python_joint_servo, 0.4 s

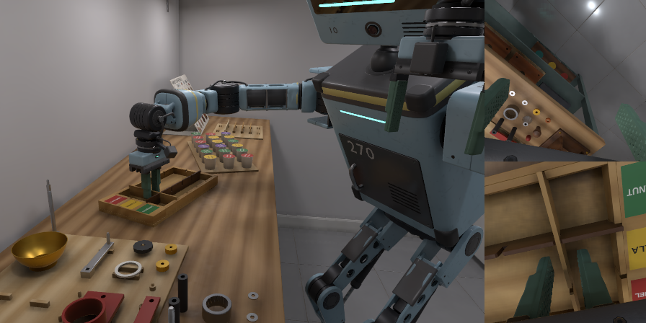R joints 117 35 -90 68 -92 86 -97, 636 -278 36, -1 1 -100, 78 63 0, 26. L joints 17 127 42 114 132 -94 44, 385 311 327, 0 0 -100, 0 100 0, 110. Torso joints 342. Base. Camera 813 594 421, -44 -84 -31, -89 45 5
right.servo_j([2.035, 0.617, -1.573, 1.183, -1.604, 1.496, -1.685])
right.gripper.move(0.026)
left.servo_j([0.304, 2.213, 0.725, 1.997, 2.301, -1.632, 0.768])
left.gripper.move(0.110)
torso.move(0.342)
base.move(0.000, 0.000, 0.000)

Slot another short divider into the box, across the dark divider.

right.servo_j([2.103, 0.621, -1.551, 1.197, -1.582, 1.577, -1.677])
